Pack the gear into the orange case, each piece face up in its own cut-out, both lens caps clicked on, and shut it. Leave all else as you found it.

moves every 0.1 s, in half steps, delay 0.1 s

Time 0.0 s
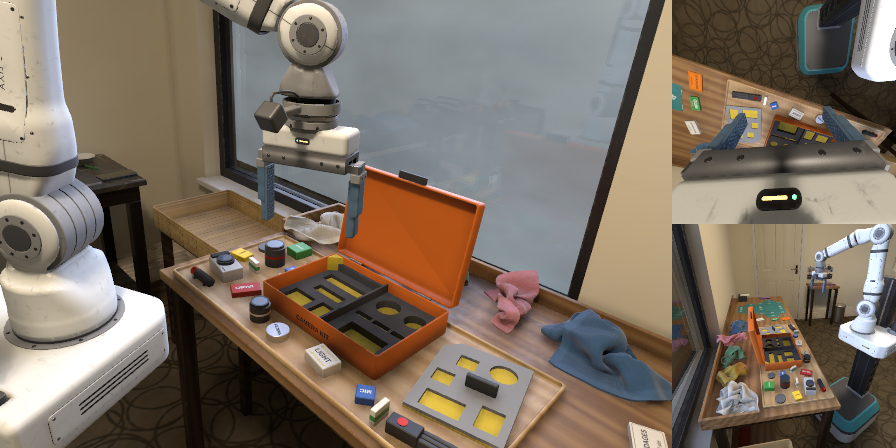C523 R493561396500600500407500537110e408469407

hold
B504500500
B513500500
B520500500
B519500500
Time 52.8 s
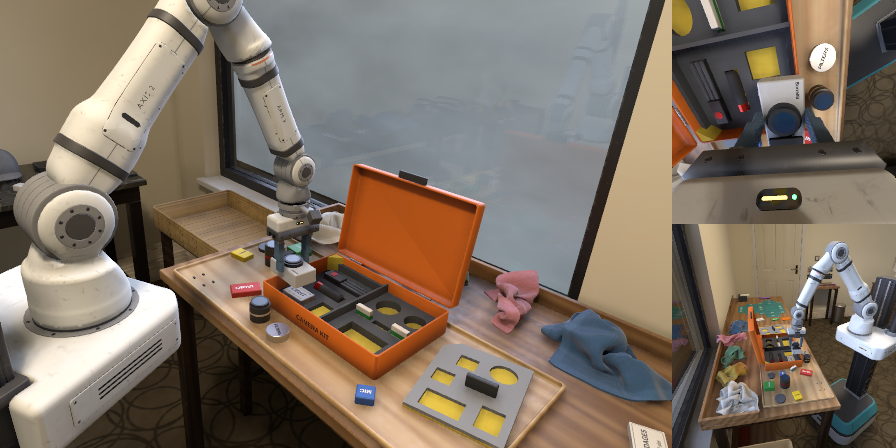C523 R483628491499600501423500437058e448490458

R599500414499494499500
R599500414499494499500
R597500416499494499500
R592502419499494499500
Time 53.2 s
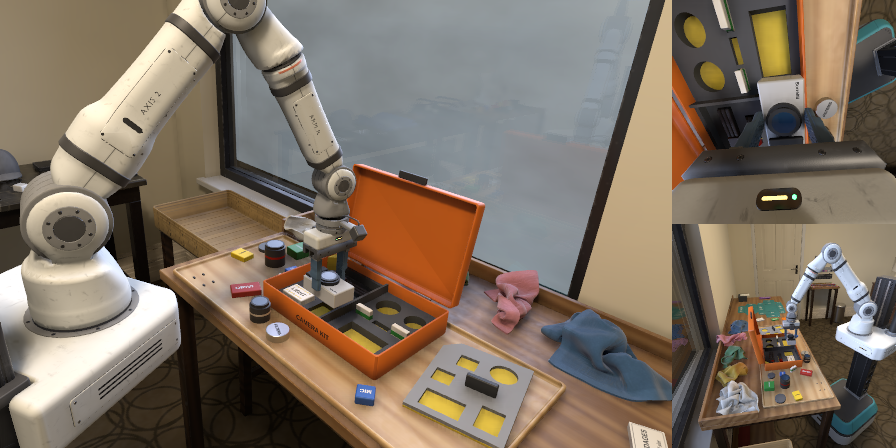C523 R504628473499600500426500433058e459492448

R577512432500496500500
R559524448500496500500
R533544470
R514558488
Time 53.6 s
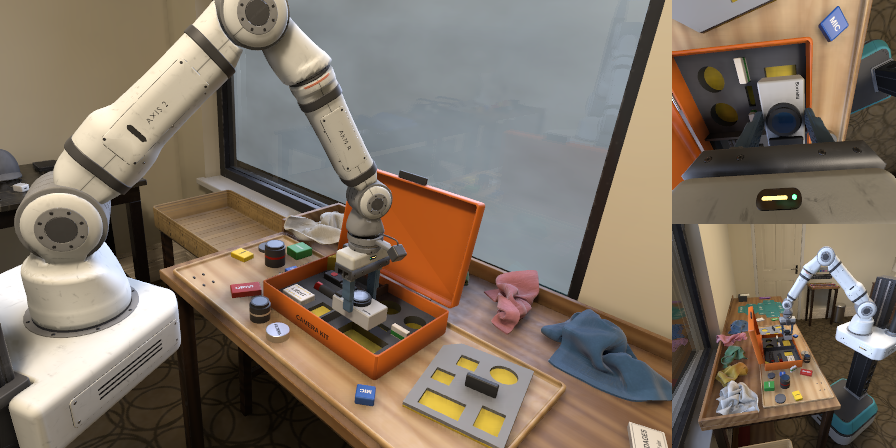C523 R519632460499600500428500431058e469497440

R504550498
R501530501
R500512500
R497502500
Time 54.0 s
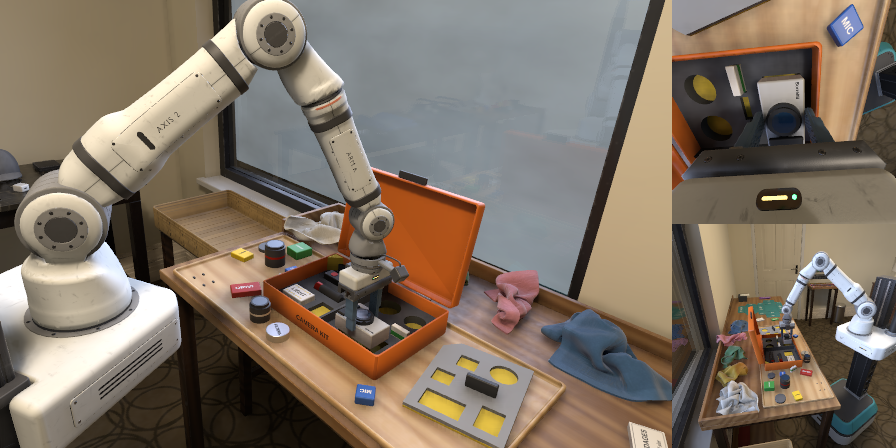C523 R520641459499600500428500431058e475503441

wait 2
R500498500
R500502500
R499506501
R499508501
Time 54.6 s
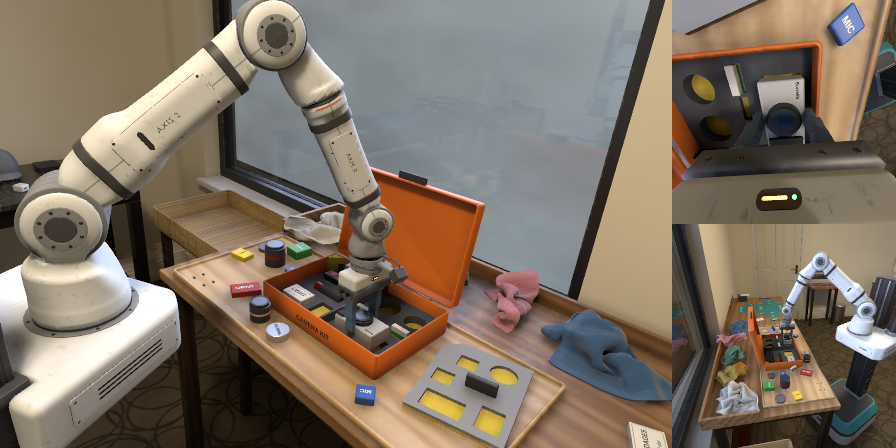C523 R520642459500600500428500431058e475504441

R500508500
R500508500
R500508500
R500508500
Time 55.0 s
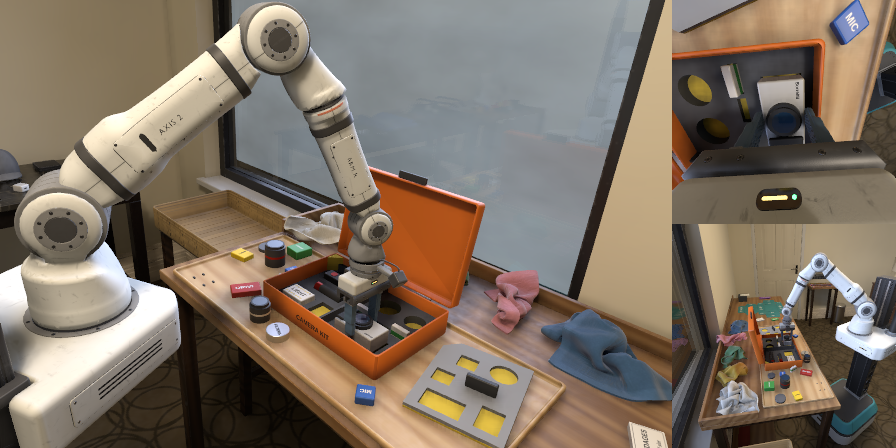C523 R519644460500600500428500431058e477506442

R500510500
R500510500
R500508500
R500506500
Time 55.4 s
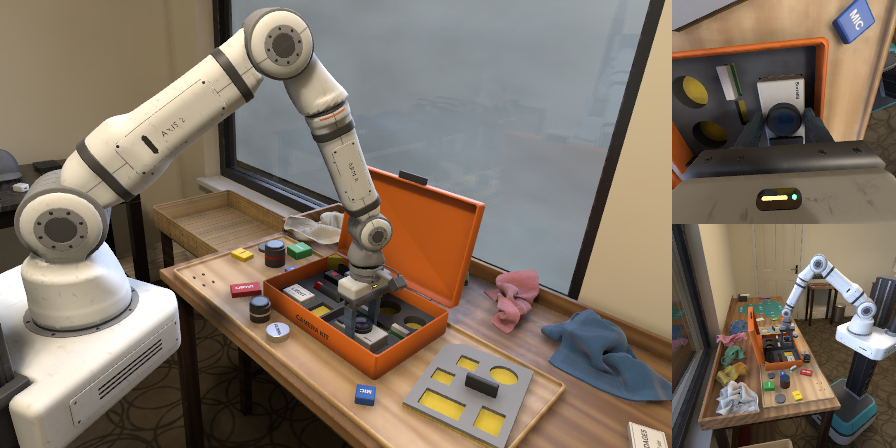C523 R520647460499600500428500431058e478507443

R499508499
R499508499
R500508500
R500504500
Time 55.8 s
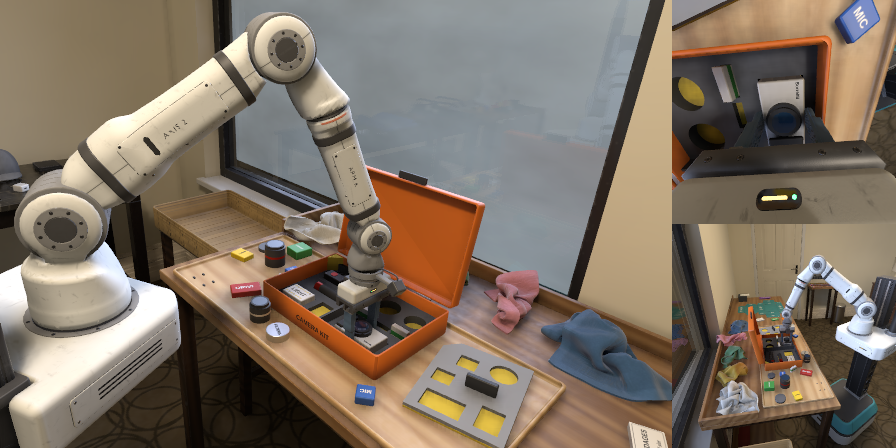C523 R519649460500600500428500431058e479509443

hold
hold
hold
R500500500499500499510
R500500500499500499506
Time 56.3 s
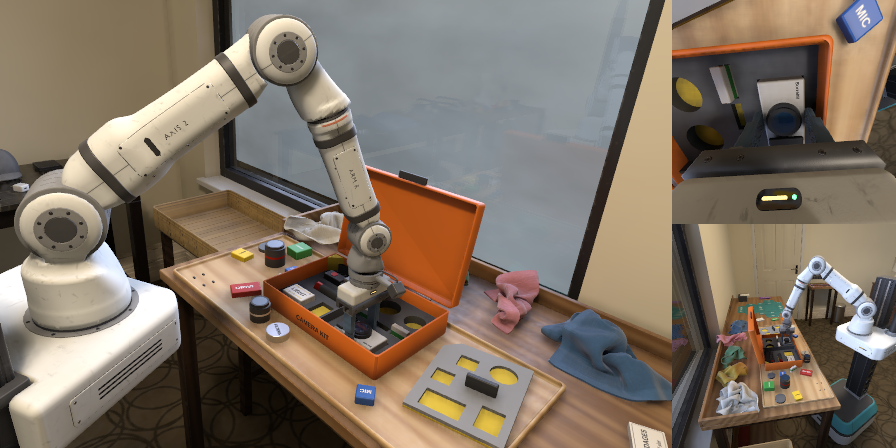C523 R519649460500600500428500431058e479509443

R500500500500500500500
hold
hold
hold
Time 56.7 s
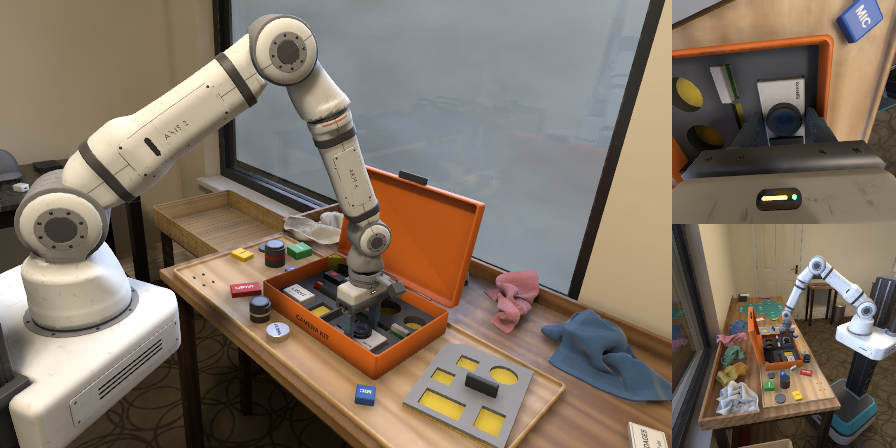C523 R519649460500600500428500431064e479509443

hold
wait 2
R499488501
R497472506
R490444526
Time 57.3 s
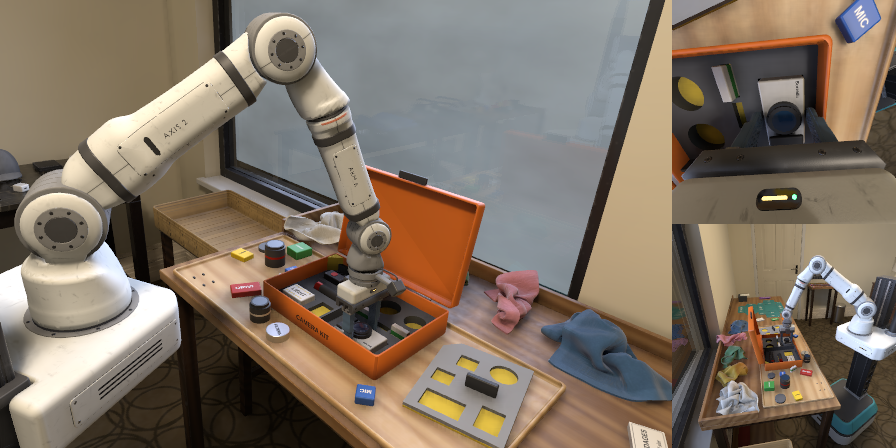C523 R519648460500600500428500431064e479509443

R481424550500502500509
R471428582
R462448606500502500500
R456472621
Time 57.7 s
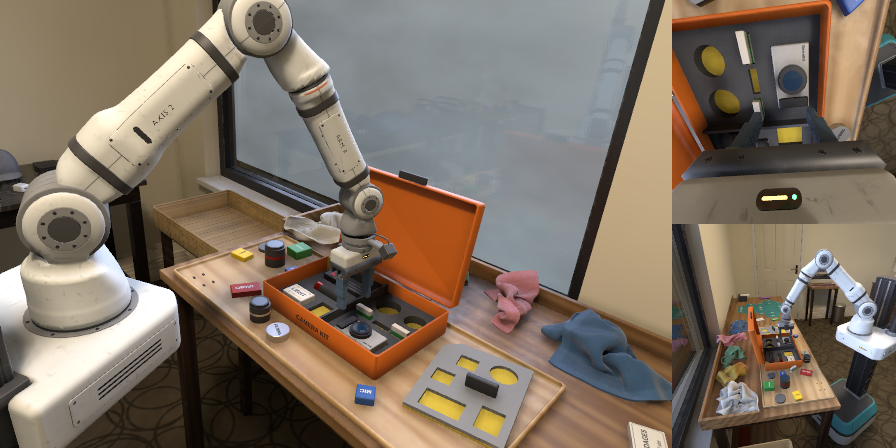C523 R514634473500600500427500431069e469500447

R455490625501502501500
R455500625501502501500
R455502622500502500500
R454500623500502500500
